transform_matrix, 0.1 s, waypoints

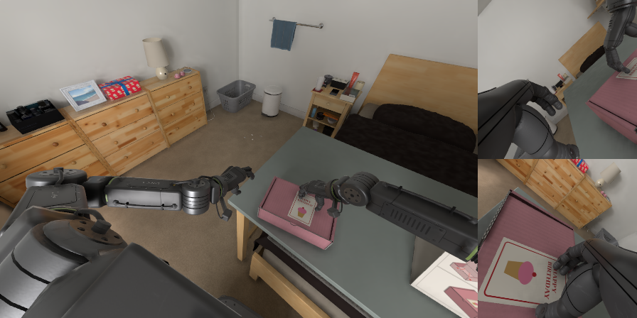R 525 -28 890, 1 -6 -100, 43 90 -5, 51, tips 13 8 104, 18 71 106, 3 71 106, -11 71 103, -22 70 93. L 443 187 958, 45 -12 -88, -85 23 -47, 50, tips 13 -8 104, 20 -71 105, 5 -71 105, -9 -33 56, -18 -33 50. Base. Head 28 46. Camera 124 39 1444, 61 32 -72, 47 -88 0
right matrix: -0.902 0.432 0.011 0.525 0.430 0.901 -0.058 -0.028 -0.035 -0.048 -0.998 0.890; gripper: 0.051; thumb: 0.013 0.008 0.104; index: 0.018 0.071 0.106; middle: 0.003 0.071 0.106; ring: -0.011 0.071 0.103; little: -0.022 0.070 0.093
left matrix: -0.257 -0.853 0.455 0.443 -0.966 0.228 -0.119 0.187 -0.002 -0.470 -0.883 0.958; gripper: 0.050; thumb: 0.013 -0.008 0.104; index: 0.020 -0.071 0.105; middle: 0.005 -0.071 0.105; ring: -0.009 -0.033 0.056; little: -0.018 -0.033 0.050
base: 0.000 0.000 0.000
head: 0.488 0.803

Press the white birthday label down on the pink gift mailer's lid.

right matrix: -0.901 0.433 0.021 0.526 0.431 0.900 -0.069 -0.050 -0.049 -0.053 -0.997 0.897; thumb: 0.013 0.008 0.105; index: 0.018 0.071 0.105; little: -0.023 0.073 0.091
left matrix: -0.257 -0.853 0.454 0.443 -0.966 0.228 -0.119 0.186 -0.002 -0.470 -0.883 0.958; gripper: 0.051; index: 0.020 -0.072 0.105; middle: 0.005 -0.070 0.105; ring: -0.009 -0.034 0.054
base: 0.000 0.000 0.001
head: 0.470 0.806
